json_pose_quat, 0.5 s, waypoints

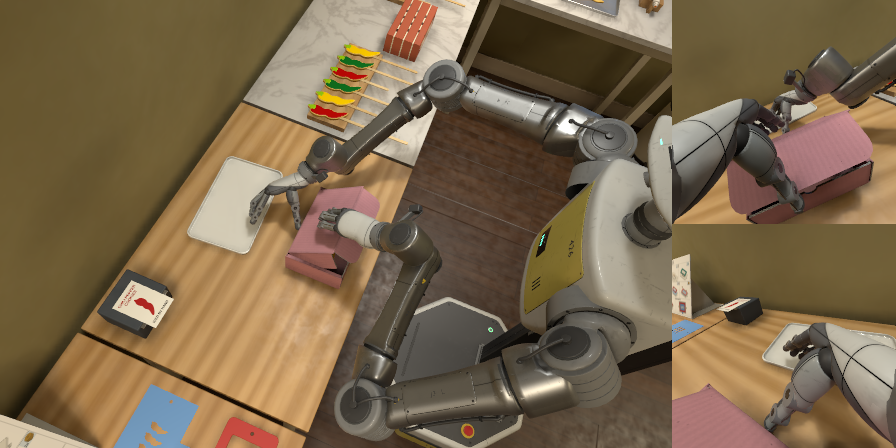R 730 21 59, -17 65 -74, 97 24 0, 104, tips 9 -8 134, 25 112 135, 7 112 136, -11 113 131. L 541 4 151, 16 -29 -94, -99 0 -17, 104, tips 8 13 132, 25 -112 135, 7 -113 135, -12 -114 132. Base. Camera 469 557 1145, 9 -48 -87, -92 -37 11
{"right": {"position": [0.730, 0.021, 0.059], "rotation": [0.284, -0.575, -0.735, -0.219], "gripper": 0.104, "thumb": [0.009, -0.008, 0.134], "index": [0.025, 0.112, 0.135], "middle": [0.007, 0.112, 0.136], "ring": [-0.011, 0.113, 0.131]}, "left": {"position": [0.541, 0.004, 0.151], "rotation": [0.042, 0.689, -0.705, 0.162], "gripper": 0.104, "thumb": [0.008, 0.013, 0.132], "index": [0.025, -0.112, 0.135], "middle": [0.007, -0.113, 0.135], "ring": [-0.012, -0.114, 0.132]}, "base": [0.000, 0.000, 0.000]}

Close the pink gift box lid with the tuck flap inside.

{"right": {"position": [0.730, 0.022, 0.059], "rotation": [0.284, -0.576, -0.735, -0.219], "thumb": [0.008, -0.012, 0.133]}, "left": {"position": [0.555, 0.003, 0.136], "rotation": [0.025, 0.684, -0.706, 0.182], "gripper": 0.092, "thumb": [0.010, 0.006, 0.133]}}
